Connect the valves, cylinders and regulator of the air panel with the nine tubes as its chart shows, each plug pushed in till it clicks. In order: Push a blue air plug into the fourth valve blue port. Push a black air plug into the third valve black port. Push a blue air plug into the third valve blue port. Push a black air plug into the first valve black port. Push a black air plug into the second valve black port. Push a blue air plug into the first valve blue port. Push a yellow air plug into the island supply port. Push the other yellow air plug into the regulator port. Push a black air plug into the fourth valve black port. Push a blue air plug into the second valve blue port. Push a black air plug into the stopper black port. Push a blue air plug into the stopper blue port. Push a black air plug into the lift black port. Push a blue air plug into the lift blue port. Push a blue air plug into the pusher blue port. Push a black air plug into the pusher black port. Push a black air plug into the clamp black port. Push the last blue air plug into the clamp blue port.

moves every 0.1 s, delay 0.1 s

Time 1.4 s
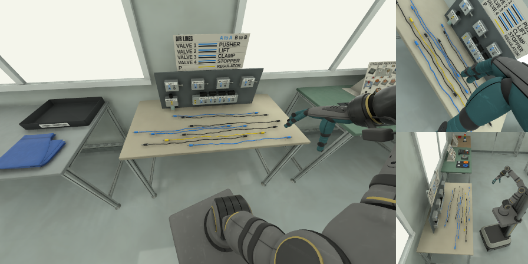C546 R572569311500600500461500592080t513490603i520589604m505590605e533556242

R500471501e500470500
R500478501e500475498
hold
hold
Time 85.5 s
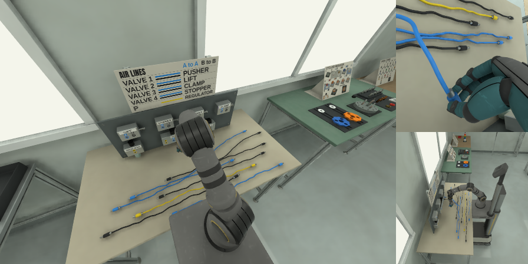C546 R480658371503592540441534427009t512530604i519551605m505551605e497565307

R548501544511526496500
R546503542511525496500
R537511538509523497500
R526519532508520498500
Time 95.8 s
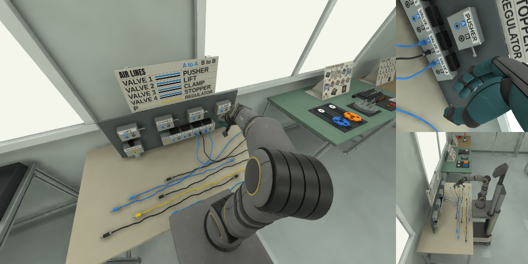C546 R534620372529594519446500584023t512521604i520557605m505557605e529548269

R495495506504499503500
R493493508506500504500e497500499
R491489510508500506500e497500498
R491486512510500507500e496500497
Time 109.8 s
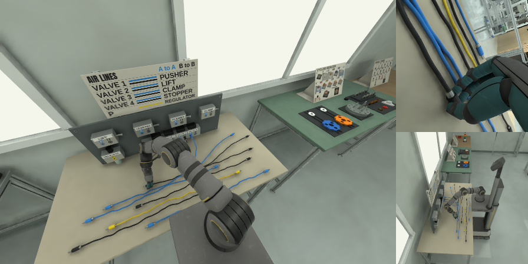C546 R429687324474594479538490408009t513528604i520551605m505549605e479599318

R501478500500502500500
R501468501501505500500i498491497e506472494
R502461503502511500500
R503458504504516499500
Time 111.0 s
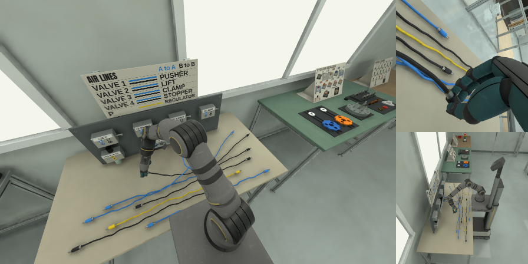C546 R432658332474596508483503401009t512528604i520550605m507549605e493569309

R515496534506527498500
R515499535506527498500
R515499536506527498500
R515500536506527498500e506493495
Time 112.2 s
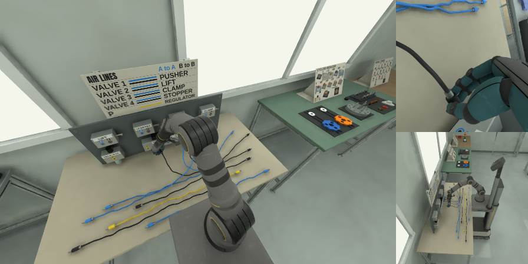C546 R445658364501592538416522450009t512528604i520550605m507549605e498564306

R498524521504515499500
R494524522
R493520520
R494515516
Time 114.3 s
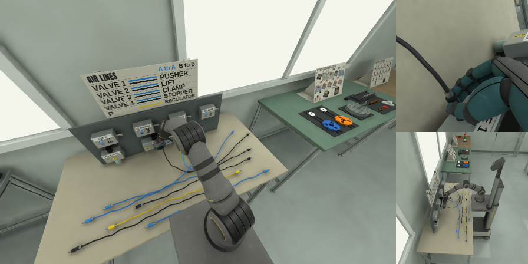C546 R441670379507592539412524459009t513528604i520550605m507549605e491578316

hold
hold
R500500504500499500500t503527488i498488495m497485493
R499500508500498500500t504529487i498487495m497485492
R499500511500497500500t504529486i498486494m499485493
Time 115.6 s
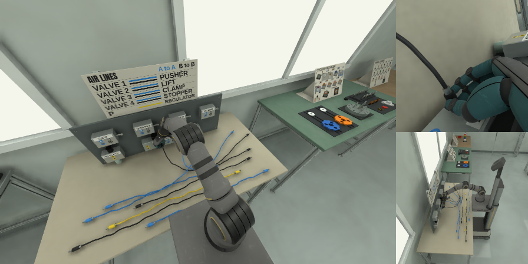C546 R439670383505592539414524455007t516530604i521551605m504548606e491581319

hold
hold
hold
hold
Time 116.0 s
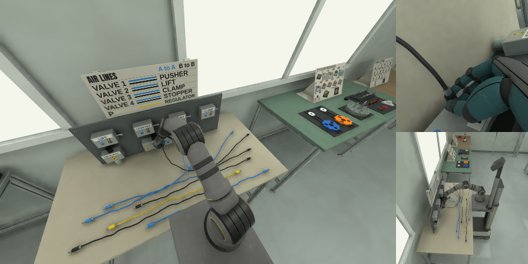C546 R439670382506592540413525457007t515529604i521551605m504548605e491580318

Rt500515494i498492497m501492496
Rt501500500i500499500m500499500
Rt500499500i500501500m500501500
Rt500499500i500502500m499502500
Rt499499500i500502500m499503500
Rt500498500i500503500m499503500
Rt498494500i500506500m500509500
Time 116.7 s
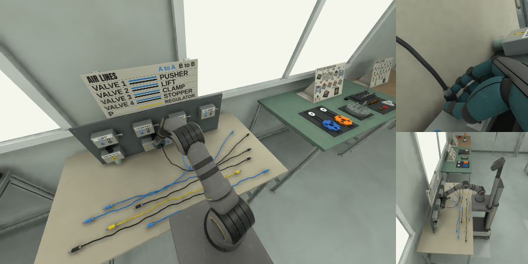C546 R440670382507592540413525457012t516526604i521553605m503550605e491580318

Ri499504500m501510500
Rt498497500i499502500m501510501
Rm502507501
R501498499t499500500e497498497
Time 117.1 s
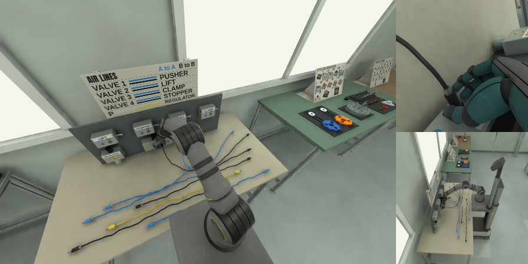C546 R440670382507592540413525457024t514521604i520557605m504559605e491580318

R501495497m501500500
R501489492m500496500
R503482485
R507476478500502501500
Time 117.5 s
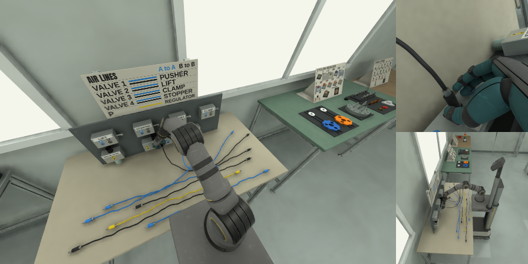C546 R440669381507591540413525457024t513521604i520557605m505559605e490578316

R513471472500504501500
R525471473500508502500
R540476479500513503500
R557484487501517504500
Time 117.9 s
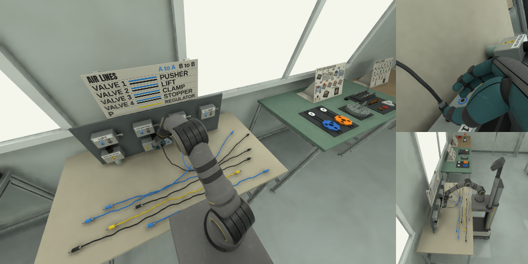C546 R444660373507591540411524462023t513521604i520557605m505558605e496567309

R569491493501520505500
R576496496501522505500
R579499497501523505500
R581500498501523505500
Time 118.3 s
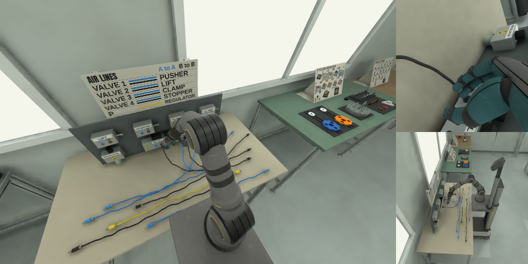C546 R467657371511591539403518484023t513521604i520557605m505558605e507558303

R581500498501523505500e528486484
R581500498501523505500
R580500498501523505500
R580500498501523505500
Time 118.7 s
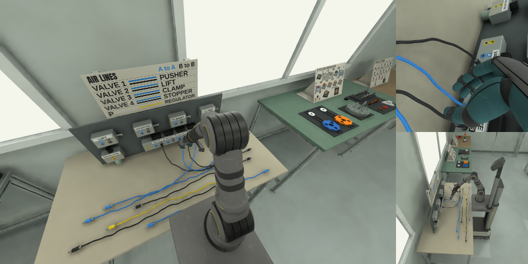C546 R488657370514592538401513505023t513521604i520557605m505558605e516554299

R581500499501523505500
R581500499501523505500
R581500499502523505500
R580500498502523505500
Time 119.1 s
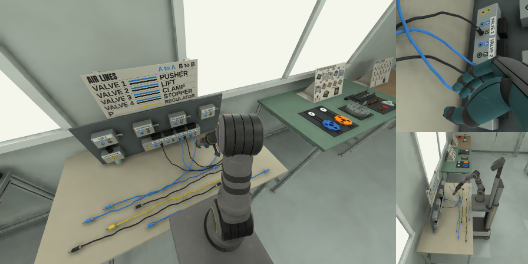C546 R513657369518592535405507529023t513521604i520557605m505558605e522553297

R581500498502523505500
R580500498501523505500
R581500499501523505500
R581500499501523505500
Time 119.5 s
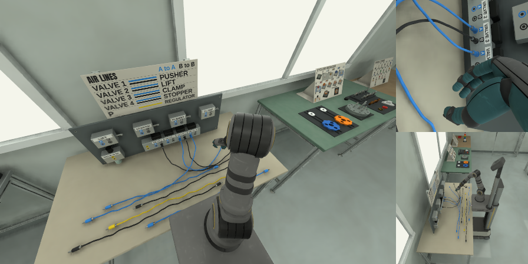C546 R537657369520592532414501551023t513521604i520557605m505558605e528554298

R581500499501523505500
R580501498501523505500
R578503498502523504500
R569512498502523504500
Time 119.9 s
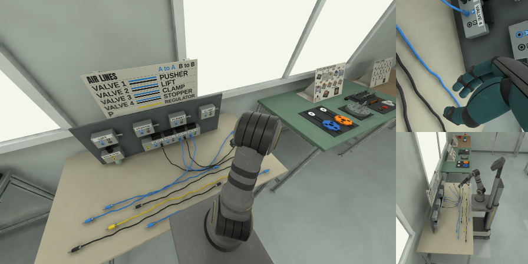C546 R564658368523594527431496572023t513521604i520557605m505558605e534557303

R556528499502523504500
R539543500502522504500
R524554500501518504500
R513553500501514503500
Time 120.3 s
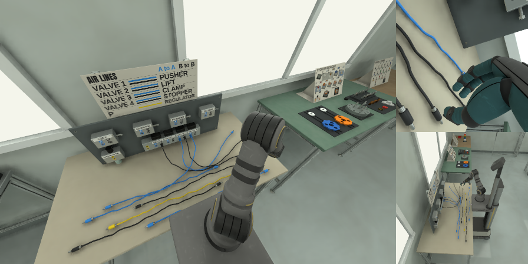C546 R578666367524594524447492584023t513521604i520557605m505558605e541564310

R506543500
R501529500
hold
hold
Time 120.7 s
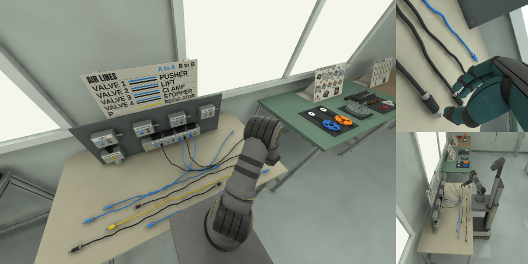C546 R581679367524594522455490589023t513521604i520557605m505558605e545571316

R499502500
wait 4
R499500501
hold
hold
hold
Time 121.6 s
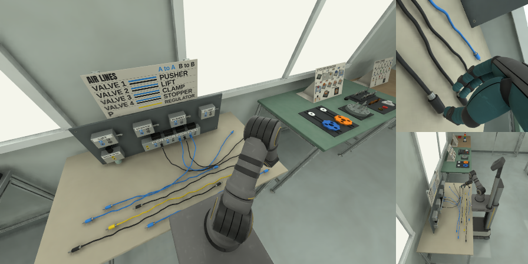C546 R580680367524594523456490589023t513521604i520557605m505558605e545571316

hold
R499504499500502500500
R499509498500503500500
R498515498500504500500
R498519498500504499500
R499519499
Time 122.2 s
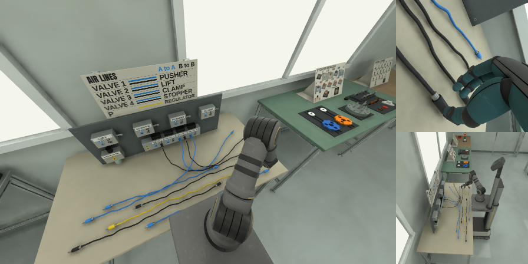C546 R580682367525594522458490590023t513521604i520557605m505558605e546573317

R499515500
hold
hold
R500502500
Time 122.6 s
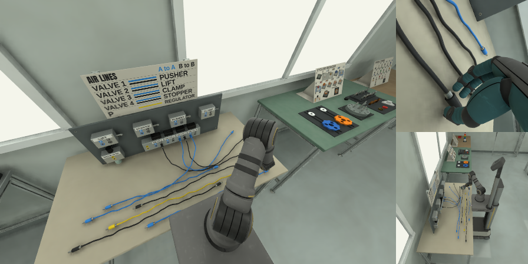C546 R580687367526594521460490591023t513521604i520557605m505558605e546576319

hold
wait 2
Rt500504500i500495500m500495500
hold
Ri500495500m500495500
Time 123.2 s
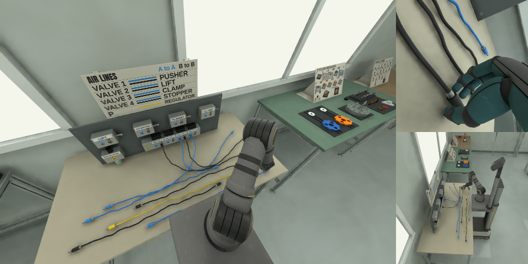C546 R580687367526594521460490591018t513524604i520554605m505554606e547576319

Rt500504500i500494500m500494500
Ri500495500m500495500
Rt500504501i500494500m500494500
Rt501503499i499497499m500498499
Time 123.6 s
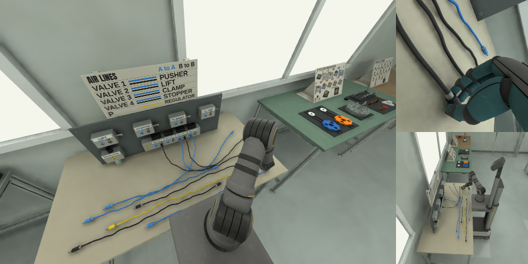C546 R580687367526594522460490591011t512525605i520549606m505549606e547576319

Rt501512496i499494497m500495497
Rt502519492i498491496m499492495
Rt503520492m499491495
R499498500t502513496i499494498m500494498
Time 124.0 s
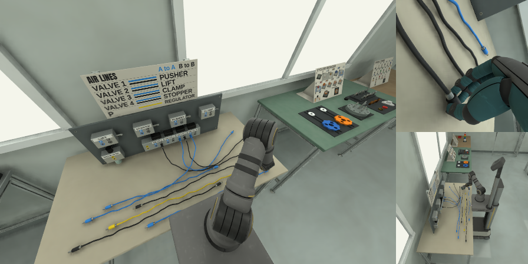C546 R580687367526594522460490591009t512527604i520549605m505549605e547576319

R499494500t502515495i499492497m500494497
R499484501t502513496i499493498
R498471501499498500500
R496457501499494499500
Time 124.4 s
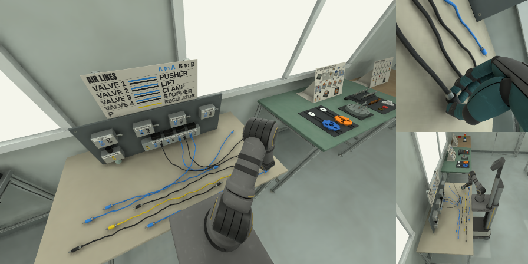C546 R580684367526594522459490591009t513527604i521549606m505549605e545573318

R492445500499489498500m500495498
R486439500499484496500
R478439501498479495500t501515495i498492497m499494498
R466449501498477495500t502517494i498491497m499493497
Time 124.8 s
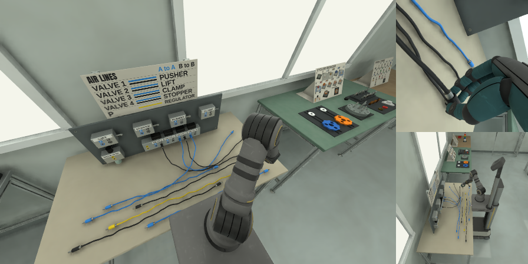C546 R575664367526593525444493583009t513527604i520549606m505549605e540562309

R451465503497475494500t502519493i498490496m499492496
R438480503498475494500
R429491504498475494500t502520493i497489496m500490496
R425496504498475495500t502518494m500492497
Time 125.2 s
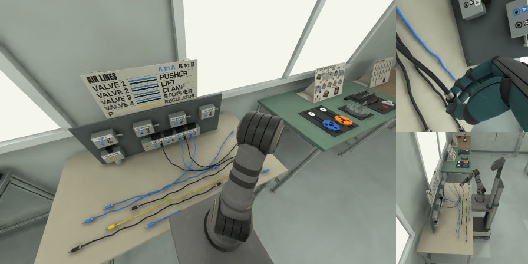C546 R560658368525592529427499568009t512527604i520549605m505548605e533556301

R423499504497475495500t502514495i498492497m500494497
R423500505497474495500
R423500504498475494500
R423500505498475494500
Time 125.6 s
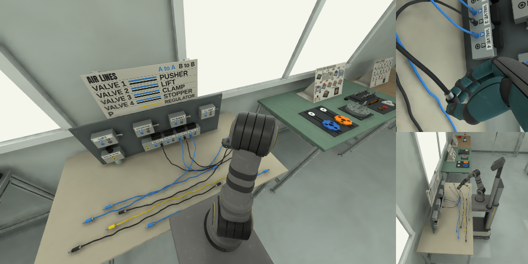C546 R537658369522592532412505547009t512527604i520549606m506548605e527554298

R422500504498475495500
R422500504498474495500
R422500504498475495500
R423500504498475495500
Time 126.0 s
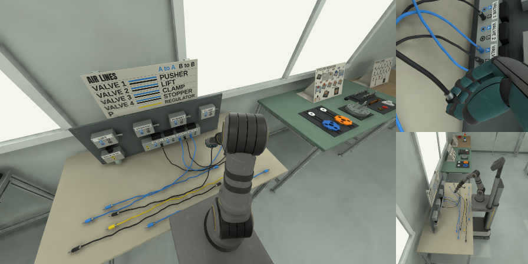C546 R514658371519591536403511522009t512527604i520549605m506548605e522554298

R423500504498475494500
R423499505498475494500
R423499505498475494500t502516495m499493498
R424500505498475495500t502518494i499491497m499492497
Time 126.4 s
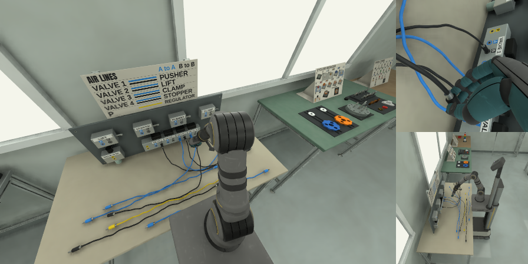C546 R490657372515591538402518496009t512527604i520549605m506549605e515556302

R425502504498475495500t503520493i498490497e468516516
R433507505499476495500t503521492i498489496m499491496
R445515507499479496500
R461522512499484497500
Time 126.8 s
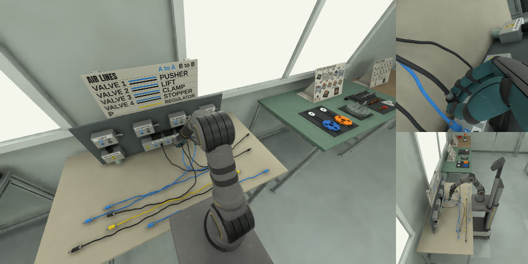C546 R469659374510591540407523471008t512528604i520549606m506549605e506561307

R474526517499490498500
R484524519
R490519517
R495512512
